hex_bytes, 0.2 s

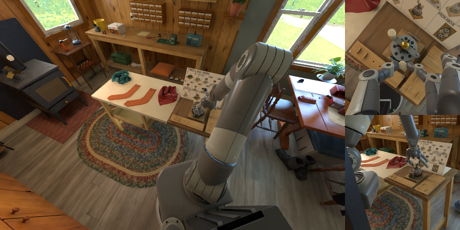R 251 742 653, -9 92 39, 97 0 22, 15, tips 0 -20 175, 30 104 173, 0 18 177, -30 104 173. Base. Camera 895, 0 79 61, 100 0 0

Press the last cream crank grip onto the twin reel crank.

95D9807718217FC7BBFEC8008008008007E980A800800800800800800800800800
